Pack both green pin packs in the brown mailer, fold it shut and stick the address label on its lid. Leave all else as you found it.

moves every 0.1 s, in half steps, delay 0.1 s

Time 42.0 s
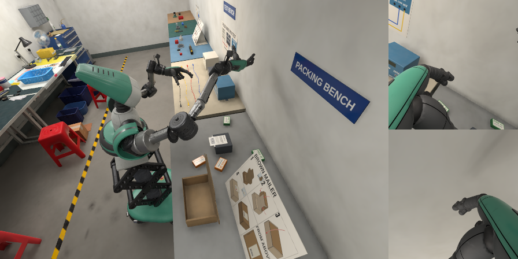C544 R554597489529468590587548489096t515488623i524605624m506606625r490540566l479539560e475627383 L469637500562550440430501428096t515512623i524395624m506394625r490460566l478461560e390679555

R500502539574460535500e523564536 Le502500499
R505508528574462535500e525586542
R506514521574462535500e517596549
R512522508577466536500e514598551
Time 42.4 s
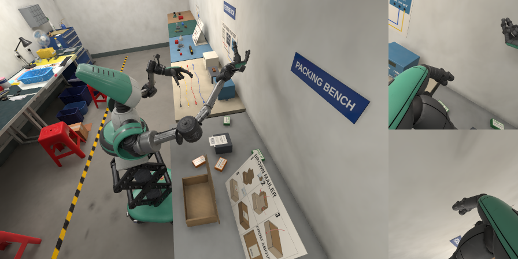C544 R554595497517427566565558548096t515488623i524605624m506606625r490540566l479539560e481645392 L469637500562550440430501428096t515512623i524395624m506394625r490460566l478461560e390679555

R513524499577468536500e504590552
R513536490577468536500e497584551
R513540484578468534500
R512550476580470533500
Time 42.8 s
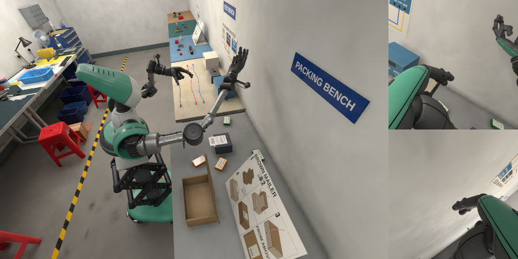C544 R558600495528407525537534587096t515488623i524605624m506606625r490540566l479539560e481661402 L469636500562550440430501428096t515512623i524395624m506394625r490460566l478461560e390679555

R512556470580470533500
R509562464581470530500
R507566458582472528500 L502502499
R505572453582474528500 L512518502501498504500
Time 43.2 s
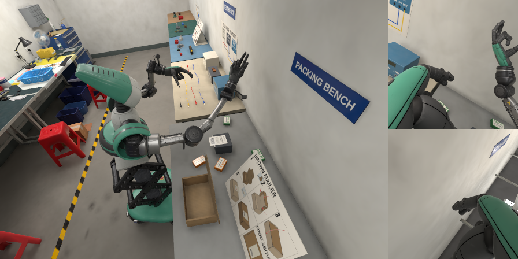C544 R561611487545412485516492598096t515488623i524605624m506606625r490540566l479539560e478670408 L469637500562550440430501428096t515512623i524395624m506394625r490460566l478461560e390679555

R503578447583476525500 L524538506503496507500
R502582441584478522500 L540562508503492512500
R501588437586480522500 L554580511503490514500
R500590435587482519500 L559590513506488515500
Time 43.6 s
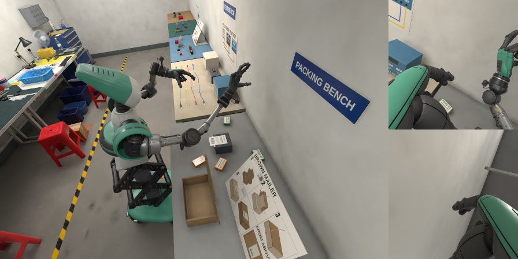C544 R563628475564441451506440580096t515488623i524605624m506606625r490540566l479539560e473680415 L474644501561554442432499426096t515512623i524395624m506394625r490460566l478461560e390681554

R499594432588486516500 L562592514507486517500
R498596430588490515500 L561588512507484517500
R497598428588492515500 L561588512509482516500
R496598426588496515500 L562588514509482516500
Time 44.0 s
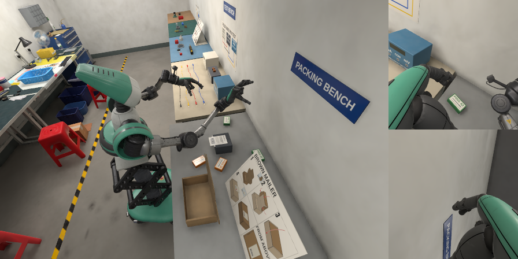C544 R563649460576486436509405531096t515488623i524605624m506606625r490540566l479539560e468688419 L486663504560563450440494420096t515512623i524395624m506394625r490460566l478461560e392686551

R496598426585500514500 L563588513509480516500e530510479
R498600425585504514500 L563588512510478513500
R498602425585506514500 L563586512511476511500
R498602425583508514500e483534483 L561588508510476509500
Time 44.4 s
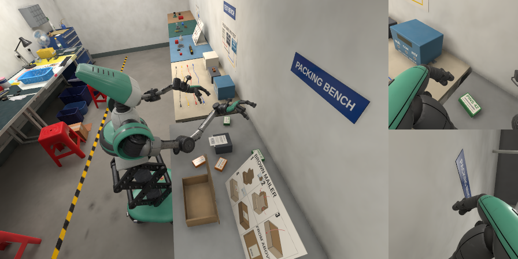C544 R563672445576532443518406472096t515488623i524605624m506606625r490540566l479539560e463696419 L499682507558572463452494413096t515512623i524395624m506394625r490460566l478461560e398688546

R498604423583510514500e486534475 L561588506507476508500
R499604423586512515500e490532465 L559590502506474504500
R498606425586512515500e490532459 L558588499507474501500
R499596432579512514500e496528446 L552584496506478500500
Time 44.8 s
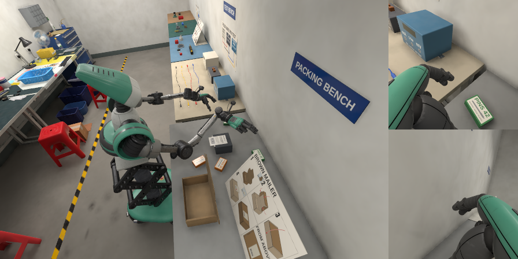C544 R562696431568567469522441422096t515488623i524605624m506606625r490540566l479539560e459704414 L512700509559577477467496406096t515512623i524395624m506394625r490460566l478461560e406692538

R498586441572512512500e500524440 L545574495504482500500
R498566451558510509500e502516441 L533558496504486499500
R499550466543508506500e502510450 L520538496502490499500
R499524481525504503500e503504469 L510518498
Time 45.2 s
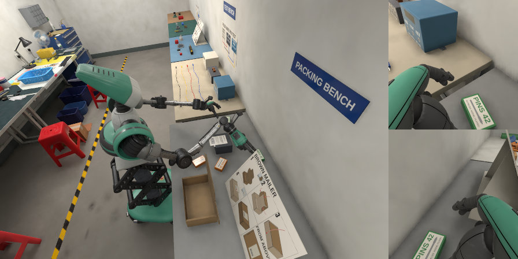C544 R561715420561579502518489402096t515488623i524605624m506606625r490540566l479539560e459709402 L521716508561578487480500402096t515512623i524395624m506394625r490460566l478461560e413695529

R498508494510502503500 L502506499500498500500
hold
hold
L500498500
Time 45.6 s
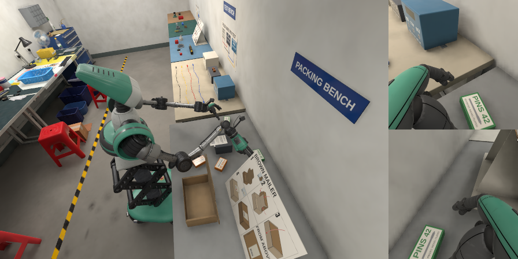C544 R561718418560580510515500401096t515488623i524605624m506606625r490540566l479539560e459710398 L523719508561578489482500402096t515512623i524395624m506394625r490460566l478461560e414695527

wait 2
R500500500 L500496500
hold
L500498500
hold
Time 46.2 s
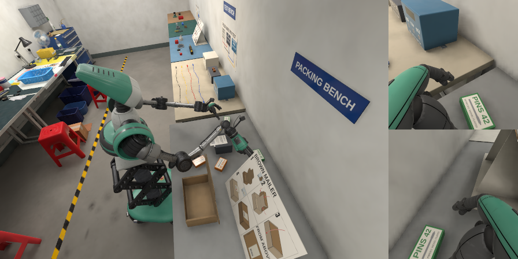C544 R561718418560580509515500401096t515488623i524605624m506606625r490540566l479539560e459710398 L523718508561578489482500402096t515512623i524395624m506394625r490460566l478461560e414695527

hold
R508510503e505494491 L509510501
R519524505501498497500e512490487 L519524503499500498500
R532538505e512488493 L531538503
R537548507501498497500 L538548502
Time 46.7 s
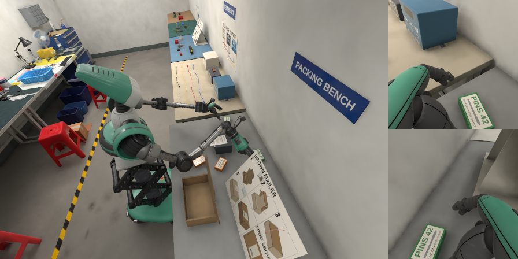C544 R563720418560579510516500401096t515488623i524605624m506606625r490540566l479539560e460708397 L525720509562578489482500402096t515512623i524395624m506394625r490460566l478461560e414695526

R538546509501498497500 L539548500
R533542508 L533542497
R528536506499500498500 L529534497499500498500
R524528506499500498500 L523528497
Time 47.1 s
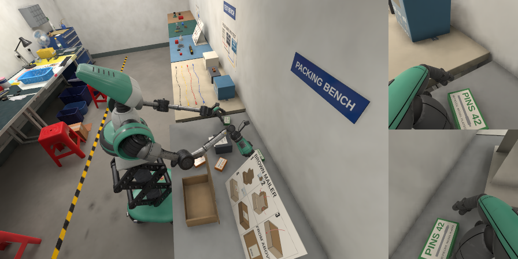C544 R571730420561578511517500401096t515488623i524605624m506606625r490540566l479539560e463705399 L532730508562578489482500402096t515512623i524395624m506394625r490460566l478461560e418696520

R516518502 L516520498
R507510501 L508510499
R503504501 L504502499
hold
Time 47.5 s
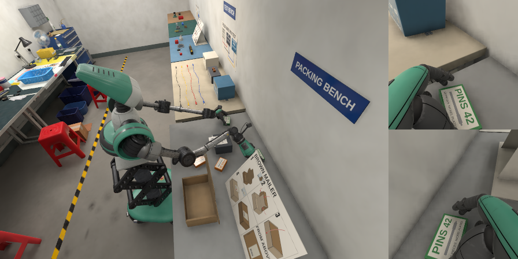C544 R575734420562578510517500401096t515488623i524605624m506606625r490540566l479539560e464703402 L536735508562577488482500402096t515512623i524395624m506394625r490460566l478461560e420695515

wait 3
L498500501
hold
L498500501
hold
hold
R500500500t500505501i500492501m500495500 L501502497t500495501i500508501m500505500
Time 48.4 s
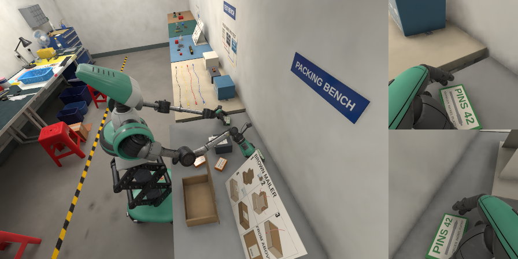C544 R575735420562578510517500401096t515488623i524605624m506606625r490540566l479539560e464703402 L536735508562577489482500402096t515512623i524395624m506394625r490460566l478461560e420695515

R503502501 L501504497
R503502501t500504501i500494500m500495500 Lt500496501i500507500m500505500
Rt500506500i500495500m500495500 L500500500t500494500i500505500m500505500
Rt500506500i500495500m500495500 Lt500494500i500505500m500505500
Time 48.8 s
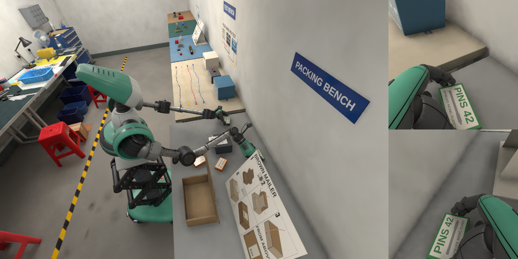C544 R575735421562578510517500401091t515493624i524597625m506601625r490540566l479539560e465702402 L536735508562577489482500402090t515507624i524403625m506400625r490460566l478461560e421695515

Rt500505500i500499500m500495500 Lt500495500i500500501m500505500
Rt500505500m500495500 Lt500495500i500499500m500505500
Rt500501500m500495500 Lt500499500i500501500m501500500
Rt500507501i500494501m500497500r500500499l500501499 Lt500492501i500505500m500503500r500500499l500500499
Rt500515501i499491501m500494500r500500497l500500498 Lt500484501i499508501m500507500r500500497l500500497
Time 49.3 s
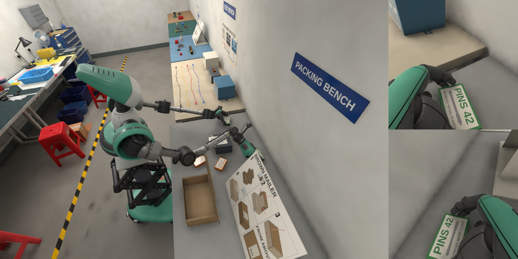C544 R575735421562578510517500401082t515498624i524596625m506595625r490540566l479539560e465702402 L536735508562577489482500402082t515501624i524405625m506404625r490460566l478461560e421695515

Rt500522501i499489501m500491500l501500497 Lt501479501i499510501m500510500l501500497
Rr500500497l501500497 Lm500510500r500500497
Rt501521500i499489501m500490500r500500497 Lt501480500i499510501m500511500r500500497l501499498
Rr500500497l500500497 Lr500500497l501499498
Rr500500497 Lr500500497l500500498
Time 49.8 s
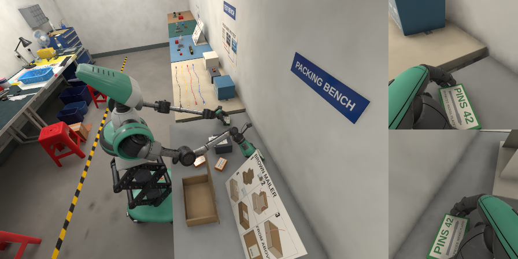C544 R575735421562578510517500401079t515501625i524594625m506595625r490540562l479539556e465702402 L536735508562577489482500402079t515499625i524406625m506405625r490460562l479460556e421695515

Lr500500497l500500498
R500498500r500501497l500501498 L500498500501500502500
R500488500 L500492500r500499498l500499498
R500470500501500497500 L502484499
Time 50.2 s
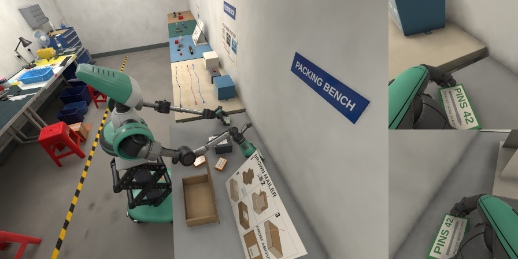C544 R575735421562578510517500401079t515501625i524594626m506595625r491540558l479540553e465702402 L536735508562578489482500402078t515499625i524406626m506405626r490460558l479460553e421695515

R503442501499498496500r499501499l500501499 L500472500e504488509
R499418503496496495500i499497500m501486499l500501499 L498462501t502481500i499504500m501513499r499499499l500499499e503486514
R491398510493492492500 L495452504501504497500e497488520
R481394516490486491500t502518500r500501499l500501499 L488446509502506499500
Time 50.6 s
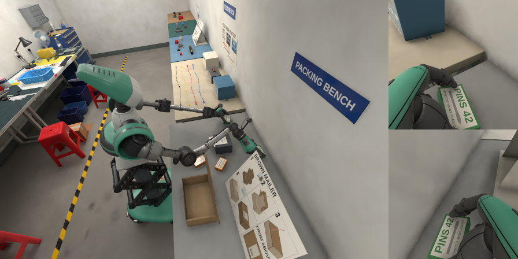C544 R575723421563577510518498402075t514502625i524589626m505597626r490541557l478541552e465702401 L537730508562578489482500402075t515498625i523411626m505403626r490459557l478458552e421693516

R471394524489484489500 L479444513502510499500r500498499
R460400529490482491500e498506484 L469448514502514499500
R453404534491480493500r500502499e500506483 L460456514502516499500
R448406536489478494500e499504487 L452460510503516501500
